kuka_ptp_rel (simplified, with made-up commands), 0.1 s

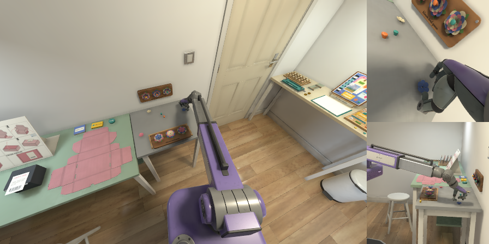R joints 4 81 237 29 -55 -52, 836 29 23, -1 0 -100, 81 59 0, 22, tips 16 20 105, 17 76 105, 6 37 87, -9 31 78, -19 32 70. Torso joints 641. Base. Camera 33 159 816, 63 -10 -77, -15 -99 0

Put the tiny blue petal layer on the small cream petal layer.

GRIP(21.8)
